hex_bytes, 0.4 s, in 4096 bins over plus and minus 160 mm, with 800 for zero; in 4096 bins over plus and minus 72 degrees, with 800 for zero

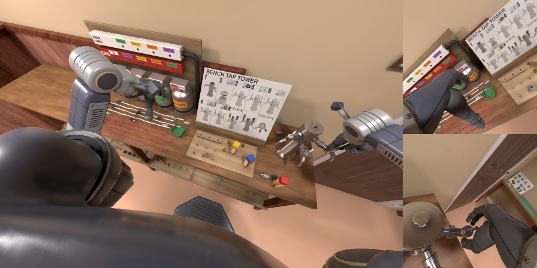R 555 500 251, 0 100 0, 98 0 18, 39, tips 15 20 124, 24 73 125, 6 74 125, -10 40 66, -22 39 59. L -161 371 358, 0 100 0, -34 0 -94, 96, tips 15 12 123, 21 -106 124, 4 -106 125, -13 -107 122, -28 -104 102. Base. Camera 1502, 0 85 53, 100 0 0

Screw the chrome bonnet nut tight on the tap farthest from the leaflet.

7F47F18118157FD3989788008008008008008008008008008008008008008008008058027FE800800800000800800800800800800800800800800800800800800800800800800
